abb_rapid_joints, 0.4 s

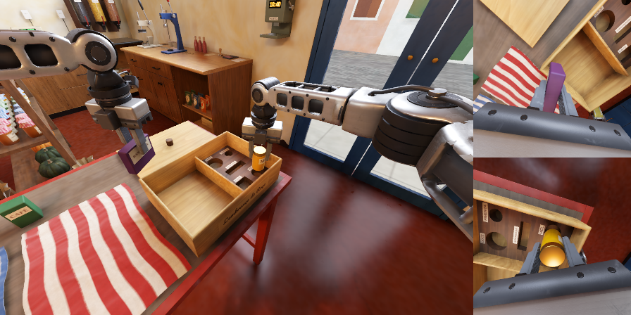R joints 92 6 -100 51 96 -82 55, 572 -47 910, 3 0 -100, -19 -98 0, 41. L joints 119 51 -116 97 108 -86 31, 461 270 1012, 0 0 -100, -17 -99 0, 24. Torso joints 392. Base. Head 3 40. Camera 125 4 1274, 76 4 -64, 5 -100 0
T_ROB_R: MoveAbsJ [91.7,6.0,-100.2,51.2,96.4,-82.1,55.5], vmax, fine, tool0;
T_ROB_R: g_MoveTo 41.3;
T_ROB_L: MoveAbsJ [119.4,51.2,-116.1,96.5,107.6,-85.7,30.7], vmax, fine, tool0;
T_ROB_L: g_MoveTo 23.9;
Set_torso [391.6];
Set_base [0.0,0.0,0.0];
Set_head [3.0,40.1];

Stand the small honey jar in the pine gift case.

T_ROB_R: MoveAbsJ [89.7,5.8,-100.5,50.5,95.2,-80.6,55.2], vmax, fine, tool0;
T_ROB_R: g_MoveTo 38.4;
T_ROB_L: MoveAbsJ [119.5,51.2,-116.1,96.6,107.6,-85.8,30.8], vmax, fine, tool0;
T_ROB_L: g_MoveTo 21.9;
Set_base [-0.1,0.1,0.0];
Set_head [3.0,40.3];
